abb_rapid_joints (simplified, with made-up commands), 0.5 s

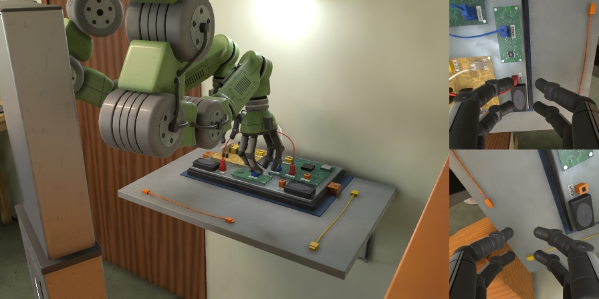R joints -31 -35 96 44 47 -145 87, 398 -56 150, -1 -20 -98, 100 -3 0, 26, tips 19 -21 147, 18 21 147, -18 22 147, -18 -21 146. L joints -6 -36 83 69 68 -157 91, 418 163 165, 0 0 -100, -95 -30 0, 27, tips 18 22 146, 18 -22 147, -18 -21 146, -18 21 146. Torso joints 833. Base. Camera -249 -852 618, 51 77 -38, 83 -55 0
T_ROB_R: MoveAbsJ [-31.0,-35.2,96.3,44.1,47.3,-144.6,87.1], v10, fine, tool0;
T_ROB_R: g_MoveTo 26.2;
T_ROB_R: Set_thumb [18.7,-21.2,146.5];
T_ROB_R: Set_index [18.4,21.0,146.5];
T_ROB_R: Set_middle [-18.4,21.7,146.9];
T_ROB_R: Set_ring [-18.4,-20.9,146.2];
T_ROB_L: MoveAbsJ [-5.9,-36.1,83.4,68.8,67.9,-157.0,91.4], v10, fine, tool0;
T_ROB_L: g_MoveTo 27.5;
T_ROB_L: Set_thumb [18.1,21.7,146.4];
T_ROB_L: Set_index [18.4,-21.8,146.6];
T_ROB_L: Set_middle [-18.4,-21.1,146.2];
T_ROB_L: Set_ring [-18.4,21.3,146.3];
Set_torso [833.3];
Set_base [0.0,0.0,0.0];

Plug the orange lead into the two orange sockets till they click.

T_ROB_R: MoveAbsJ [-31.2,-34.5,96.1,43.4,47.3,-144.7,87.5], v20, fine, tool0;
T_ROB_R: g_MoveTo 25.9;
T_ROB_R: Set_thumb [18.7,-20.9,146.1];
T_ROB_R: Set_index [18.4,20.6,146.1];
T_ROB_R: Set_middle [-18.4,21.1,146.0];
T_ROB_R: Set_ring [-18.4,-21.0,146.2];
T_ROB_L: MoveAbsJ [-5.4,-35.9,83.1,68.8,68.0,-156.9,91.0], v50, fine, tool0;
T_ROB_L: g_MoveTo 27.8;
T_ROB_L: Set_index [18.4,-21.7,146.6];
T_ROB_L: Set_middle [-18.4,-21.2,146.1];
T_ROB_L: Set_ring [-18.4,21.6,146.4];
Set_base [8.1,30.0,-5.3];
